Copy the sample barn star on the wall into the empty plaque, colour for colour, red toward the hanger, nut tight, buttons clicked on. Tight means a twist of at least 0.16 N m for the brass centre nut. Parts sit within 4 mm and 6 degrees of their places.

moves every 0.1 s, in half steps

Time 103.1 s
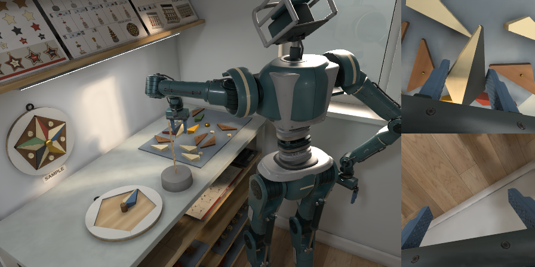C529 R657776552500600500438500578110e687659523 L454696599500600500402500522052e448608535

L415498403500484502500
L419498400500484500500
L423498396498484500500
L431498392498484500500
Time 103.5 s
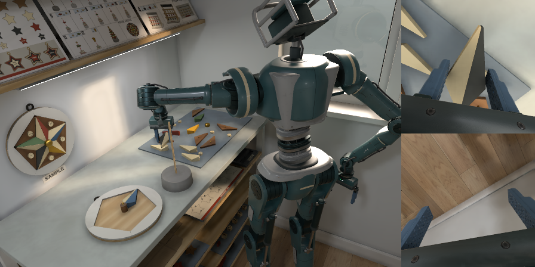C529 R657776552500600500438500578110e687659523 L437695576500600500401500510052e444610511

L438500389500484500500
L442502385500482500500
L442502385498482502500
L448502383498484502500
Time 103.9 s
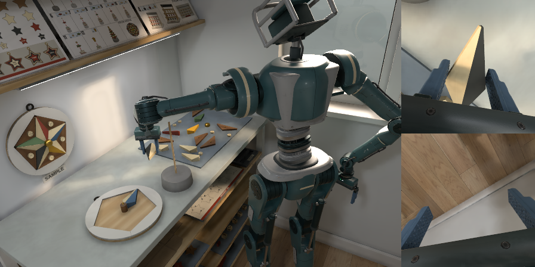C529 R657776552500600500438500578110e687659523 L425696551500600500400500497052e447613488

L458502380498484500500
L466504376500484500500
L468504374500484502500e549516412
L470504374498484502500e550516422
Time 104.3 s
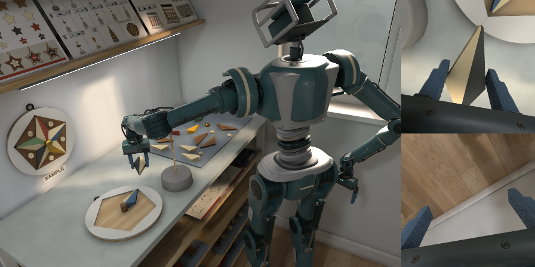C529 R657776552500600500438500578110e687659523 L418697524500600500401500485052e456616468

L474504375498484500500e552512431
L481504373500484500500e553508437
L489506371500484500500e555502441
L497506372498486500500e553500449
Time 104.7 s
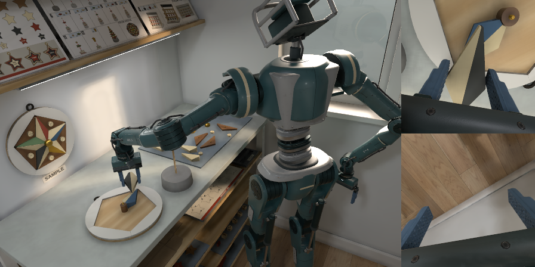C529 R657776552500600500438500578110e687659523 L414698497500600500404500474052e468618454

L499506372498486500500e552502455
L501508372500486500500e550502461
L500508378500486500500e546504468
L501506406498488500500
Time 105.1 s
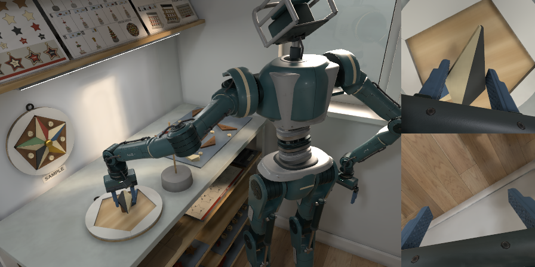C529 R658776552500600500438500578110e687659523 L415700470500600500407500464052e479619445

L501502438498492500500
L500500470
L498500492
hold
